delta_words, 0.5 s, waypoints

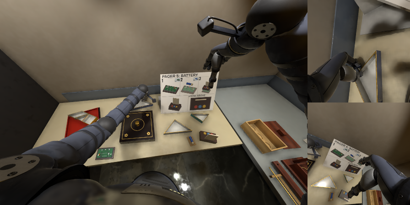R 210 231 332, 0 100 0, 19 0 98, 96, tips 15 -12 123, 21 106 124, 4 106 125, -13 107 122, -28 104 102. L -92 655 581, -43 90 5, -50 -19 -85, 0, tips 15 -40 125, 24 -55 126, 6 -53 125, -10 -40 64, -21 -39 58. Base. Camera 678, 0 76 65, 100 0 0

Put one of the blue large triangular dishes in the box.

R right 0t500500500 L left 8 up 35 near 5 tipleft 1t504474487i497514494m499511495r500500496l501499496 B500500500
